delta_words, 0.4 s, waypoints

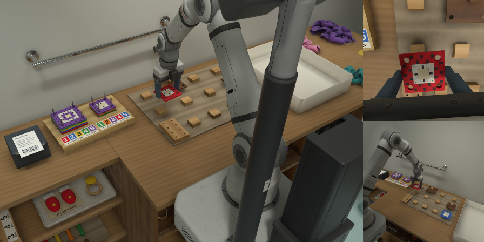R -35 868 1218, -3 100 4, 79 0 62, 79. Base. Camera 994, 1 64 77, 100 -2 0

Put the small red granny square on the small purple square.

R left 146 away 1 tipaway 0 close 10 B500500500
